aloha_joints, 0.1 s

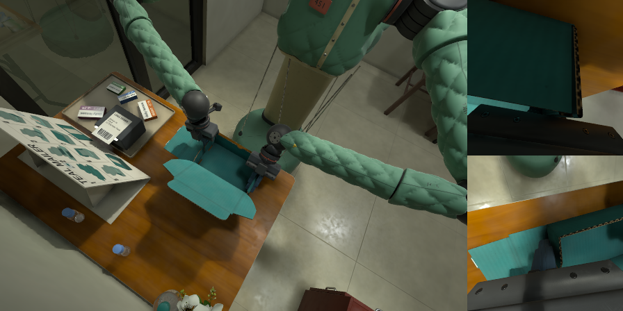R joints 59 54 -83 122 70 -73 66, 586 -171 773, -2 21 -98, -2 98 21, 0. L joints 79 35 -115 125 20 -80 109, 650 60 781, 67 0 -74, -1 100 0, 9. Torso joints 677. Base. Camera 966 66 1565, -44 -14 -89, -51 85 12
[1.379, 0.613, -2.009, 2.174, 0.356, -1.394, 1.895, 0.08, 1.028, 0.946, -1.455, 2.132, 1.220, -1.277, 1.150, 0.00, 0.677, 0.000, 0.000, 0.000]

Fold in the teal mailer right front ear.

[1.371, 0.612, -2.022, 2.174, 0.299, -1.400, 1.907, 0.06, 1.002, 0.890, -1.425, 2.100, 1.325, -1.239, 1.134, 0.00, 0.677, 0.000, 0.000, 0.000]
